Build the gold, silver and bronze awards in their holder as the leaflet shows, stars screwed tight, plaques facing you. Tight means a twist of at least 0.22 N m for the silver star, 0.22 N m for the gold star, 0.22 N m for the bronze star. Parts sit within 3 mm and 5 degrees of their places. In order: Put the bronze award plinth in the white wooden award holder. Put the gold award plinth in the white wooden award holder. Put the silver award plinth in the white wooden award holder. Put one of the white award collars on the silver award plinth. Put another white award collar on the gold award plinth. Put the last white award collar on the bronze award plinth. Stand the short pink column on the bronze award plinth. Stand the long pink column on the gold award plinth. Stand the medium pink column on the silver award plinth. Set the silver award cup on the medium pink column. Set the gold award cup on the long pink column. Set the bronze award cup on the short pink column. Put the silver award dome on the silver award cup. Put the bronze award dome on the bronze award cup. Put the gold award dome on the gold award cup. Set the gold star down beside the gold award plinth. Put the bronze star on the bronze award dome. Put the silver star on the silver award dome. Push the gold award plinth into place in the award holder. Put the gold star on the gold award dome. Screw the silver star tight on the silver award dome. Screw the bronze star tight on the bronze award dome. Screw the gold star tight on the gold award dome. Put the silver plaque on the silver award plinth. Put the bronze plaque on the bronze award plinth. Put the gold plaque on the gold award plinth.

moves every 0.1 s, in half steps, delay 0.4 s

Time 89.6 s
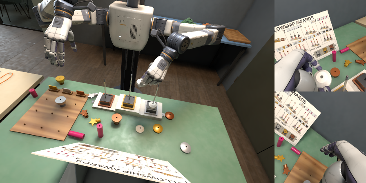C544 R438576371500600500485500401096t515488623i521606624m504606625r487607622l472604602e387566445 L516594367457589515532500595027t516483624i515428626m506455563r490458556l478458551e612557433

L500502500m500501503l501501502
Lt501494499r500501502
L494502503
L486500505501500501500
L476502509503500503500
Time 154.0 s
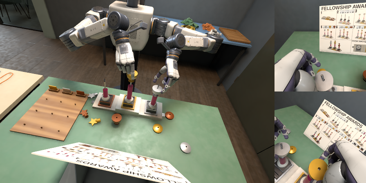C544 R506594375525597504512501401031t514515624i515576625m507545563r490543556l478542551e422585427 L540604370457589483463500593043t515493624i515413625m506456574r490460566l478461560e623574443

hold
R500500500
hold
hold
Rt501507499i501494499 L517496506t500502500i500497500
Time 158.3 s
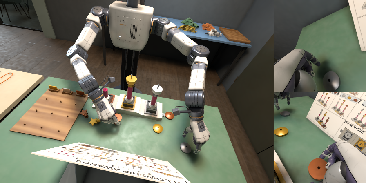C544 R490648350542589517537500407040t515508624i515583625m507543574r490540566l479539559e421613436 L580644319500600500462500593046t515495624i515411625m506456574r490460566l478461560e597584420

Rt500499500i500499500
Rt501504500i501496500
Rt500509499i501492499m500500498r500500497l500501498
Rt501512499i502489498m500500497l501500497
R500490500i501489498m500500497r500500497l501500497
R499472501t501513499i501487498m500500497r500500497l501500497
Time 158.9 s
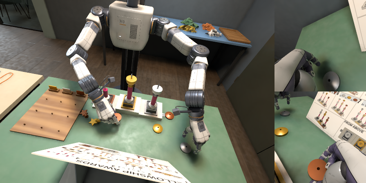C544 R490648350542589517537500407033t515512625i515577626m507543574r490540566l479539559e421612436 L580644319500600500462500593046t515495624i515411625m506456574r490460566l478461560e597584420

R490448510500496500500m500500497r500500497
R475426523500492500500i501488498m500500497r500500497l500500498
R461412537500488500500m500500497r500500497l500500498
R451404544500486500500
R446404548500484500500m500500497r500501498l500501498
R448402549501484499500
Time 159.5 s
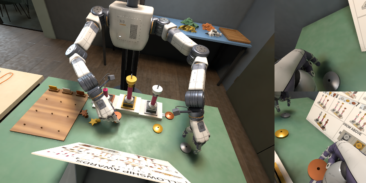C544 R490643350542589517538500407030t515514625i515575625m507543569r490540561l479539555e419611435 L580644319500600500462500593046t515495624i515411625m506456574r490460566l478461560e597584420

R448404549501482499500e449460510
R448400549501482499500m500501498r499501499l500501499
R448404547500484500500
R452408545501486499500
R459424538503486500500m500501499r500501499l500501499
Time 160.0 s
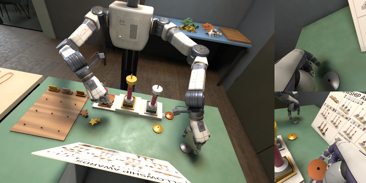C544 R479621361540589521547500412030t515514625i515575625m507543565r491541558l479540552e407605438 L580644319500600500462500593046t515495624i515411625m506456574r490460566l478461560e597584420

R471444527
R481468515501494501500
R493486507
R499496501500498500500
hold
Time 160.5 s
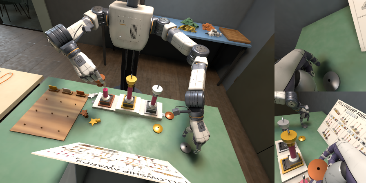C544 R467599372538589526558500418031t515514625i515575625m507544563r490542557l478541551e397596440 L580644319500600500462500593046t515495624i515411625m506456574r490460566l478461560e597584420

hold
R508502506
R518502513
R529504519
R532504522
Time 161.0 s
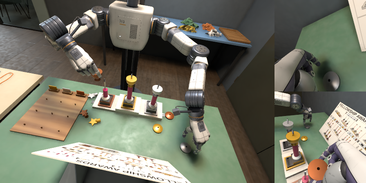C544 R464595374536589527560500420031t515514625i515575625m507545562r490542556l478542551e396594440 L580644319500600500462500593046t515495624i515411625m506456574r490460566l478461560e597584420

R531504521
R522504515
R513508507
R504512502
R500514500
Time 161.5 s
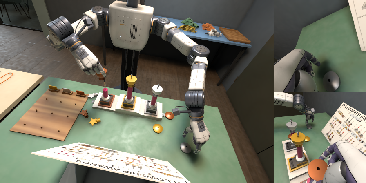C544 R470596377536589527560500420031t515514625i515575625m507545562r490542556l478542551e396595440 L580644319500600500462500593046t515495624i515411625m506456574r490460566l478461560e597584420

R500516500
R500524500
R500536500
R500554500
R500566500
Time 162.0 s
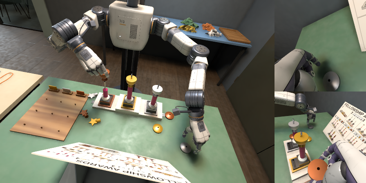C544 R472598379536589527560500420031t515514625i515575625m507545562r490542556l478542551e396597441 L580644319500600500462500593046t515495624i515411625m506456574r490460566l478461560e597584420

R499564501
R499550501
R500534500
R500522500
R500512500
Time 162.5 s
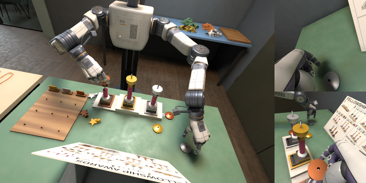C544 R472610379536589528560500420031t515514625i515575625m507545562r490542556l478542551e396603443 L580644319500600500462500593046t515495624i515411625m506456574r490460566l478461560e597584420

hold
hold
hold
Rt500506499i501494499 L500514500
Rt501500500i500499500 L500528500
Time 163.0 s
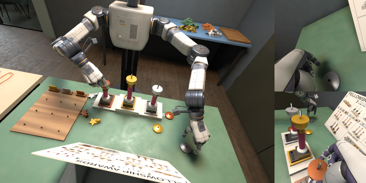C544 R472616379536589528560500420031t515514625i515575625m507545562r490542556l478542551e395607446 L580644319500600500462500593046t515495624i515411625m506456574r490460566l478461560e597584420

Rt500498500i500502500 L500544500
Rt500496500i500504500 L500550500t500499500
Rt500492500i500511500m500499503r500499502l500499501 L500546500t500495500i500505500l501500499
R500498500m500499506r500497503l501497503 L499534501501502501500i500504500l501500500
R500488500t500498500i500506500r500499506l501498505 L500518500t500495500i500504500
R500478500i500501500m500500506r500500504e496482493 Lt500496500i500505500
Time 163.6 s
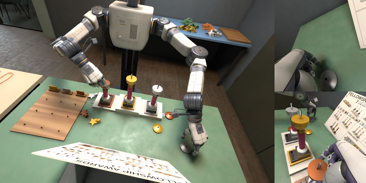C544 R472616379536589527560500420034t516512625i515577625m507545562r490542556l478542551e395607446 L580650319500600500462500593046t515495624i515411625m506456574r490460566l478461560e596586420

R500474500m500500506r500499503l500500502 Lt500496500e500496500
R500478497r500500502l500500503 Lt500496500
Rm499500503r500500502 Li500505500
R501496499r500500502l500500503 Lt500496500
Rm500500501r500500502 Li500505500
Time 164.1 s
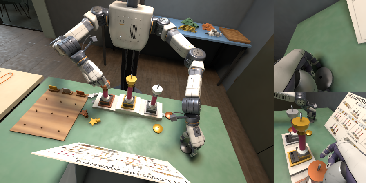C544 R472614379536589527560500420044t515506625i515587625m507544570r490540562l479539556e395606445 L580655319499600500463500593038t515489624i515415625m506456574r490460566l479461560e595590420

Rr500500502 Lt501501500i501505500
Li501505500
L500504503
L500488503i500505500
L497468506501502499500i500505500
L485442519501510499500t500498500i500501500
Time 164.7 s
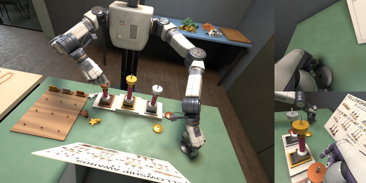C544 R472611379536589527560500420043t515507625i515587625m506544574r490540565l478539559e395604444 L580655319499600500463500593034t515486624i515419625m506456574r490460566l479461560e595589420

L471428542500520500500t500492500i501504500m500500499r500500499l500500499
R499498501 L460420560500528500500t500488499i501508499m500500497r500500497l500500497
L456418569500532500500t500487499i501511499e561460541
L451418571501532501500m500500497r500500497l501500497e551460537
L451420571501534501500t501488499i501513498m500500497r500500497l501499498
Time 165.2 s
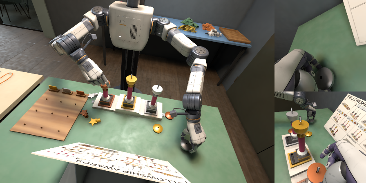C544 R472611379536589528560500420043t515507625i515587625m506544574r490540566l478539559e395604444 L578648321500600500467500594034t515488624i515422626m506456574r490460566l479461560e598586421

L451420571501534501500m500500497l501499498
L451418571501534501500m500500497r500500497l500500498
L450418572503534500500
L451420571503534500500t501487498m500500497r500499497l500500498
L451418571501534501500
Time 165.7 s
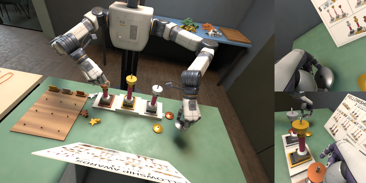C544 R472611379536589528560500420043t515507625i515587625m506544574r490540566l478539559e395604444 L567629337500600500492500600031t515485624i515422626m506456569r490460561l479460555e611578430

L451420571501534501500m500500497r500499498l500499498e516474520
L454424568501532501500e511472514
L456430561501530499500e507472510
L468448547501524499500m500499499r500499499l500499499
L478464532501516501500
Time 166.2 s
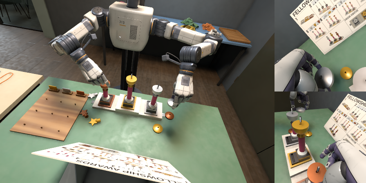C544 R472611379536589528560500420043t515507625i515587625m506544574r490540566l478539559e395604444 L556610354500600500520500598031t515486624i515423625m506456565r490459558l479460553e618572437

L490480515501508501500
Lr499498499
hold
hold
L489502503
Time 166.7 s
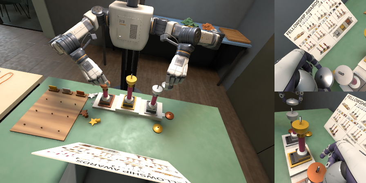C544 R472611379536589528560500420043t515507625i515587625m506544574r490540566l478539559e395603444 L548596366500600500539500592032t515486624i515423625m506455563r490458556l478458551e620567440

L479504509
L467504515
L463504516
L464502515500500503500
L474504511
L487508507
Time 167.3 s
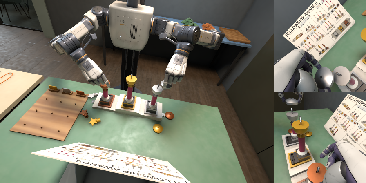C544 R472611379536589527560500420043t515507625i515587625m506544574r490540566l478539559e395603444 L546596367500600500539500592032t515486624i515423625m506455563r489457556l478458551e619567439

L496512501
L500516500
L500518500
L500526500
L500530500
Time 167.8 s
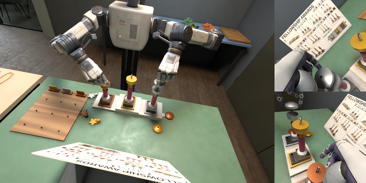C544 R472611379536589528560500420043t515507625i515587625m506544574r490540566l478539559e395603444 L539597370499600500539500592032t515486624i515423625m506455563r489457556l478458551e617567437

L500530500
L500522500
hold
L500504500
hold
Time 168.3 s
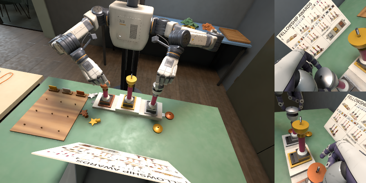C544 R472611379536589527560500420043t515507625i515587625m506544574r490540566l478539559e395603444 L539602370499600500539500592032t515486624i515423625m506455563r489457556l478458551e618569437

hold
R490486501501506501500 Lt500494499i501506499
R476470504501514504500 Lt500500501i500500501
R457446507498524507500 Lt500502500i500498500
R442428511497532508500 Lt500504500i500496500
R432414512495536510500 Lt500508499i500491499m500501503r500501502l500501501
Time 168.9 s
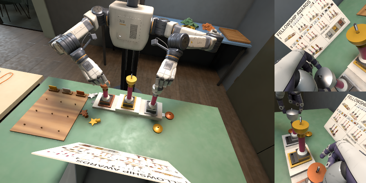C544 R472611379536589528560500420043t515507625i515587625m506544574r490540566l478539559e395603444 L539605370499600500539500592032t515486624i515423625m506455563r489457556l478458551e618570437

R430412514498538510500 L500496500t500507500i500492500m500501506r501504503l501503503
R433414514498538510500 L501482499t500504500m500500506r500501505l500501504
R439420511498534510500 L510468496t500502500i500497500m500500506r500501504l501501503
R452438507497526508500 L537474487499498499500m500500505r500500506l500499504
R467460506500518506500 L564496478500496500500m500500504l501501504e522496529
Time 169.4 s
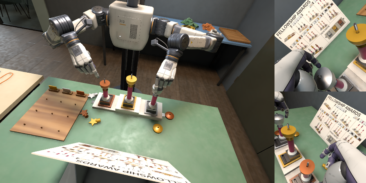C544 R460596381536592517540502408043t515507625i515587625m506544574r490540566l478539559e387596448 L539605370499600500539500592042t515492624i515415625m506456564r490458557l478459551e618570437

R486480502 L574540479500490500500r500500504l501501504
R497494500 L565578488500486500500
L555602497500482500500m500500501
L551608499500482500500
L550608500500482500500
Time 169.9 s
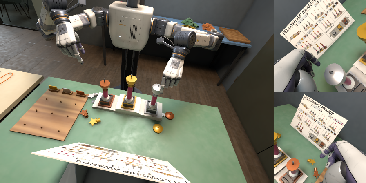C544 R447581383533594508517502402043t515507625i515587625m506544574r490540566l478539559e381586451 L547602367499600500537500593047t515495624i515411625m506456573r490460564l478461558e620569440

L550606500499482499500
L547600500499482499500e512520522
L542594501500484500500e507512513
L530572499500488500500e503508506
L517550500e501514504
